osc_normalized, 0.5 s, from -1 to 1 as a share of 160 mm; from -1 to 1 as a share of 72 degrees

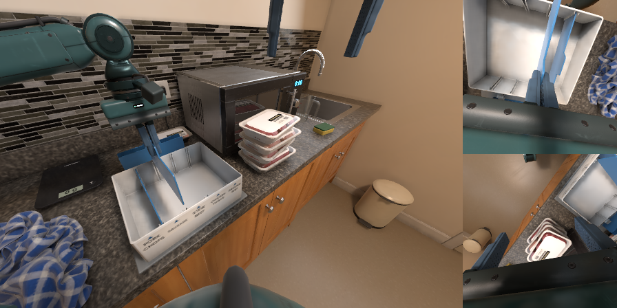R 401 -114 1314, 0 0 -100, 0 100 0, 110. L 413 192 1115, -7 -8 -99, -65 76 -1, 3. Base. Head 1 37. Camera 117 2 1324, 80 2 -60, 2 -100 0

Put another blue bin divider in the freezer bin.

[0.000, 0.000, 0.000, 0.000, 0.000, 0.000, -1.00, -0.029, -0.027, -0.189, 0.039, -0.041, 0.001, 1.00, 0.000, 0.000, 0.000, 0.000, 0.000]
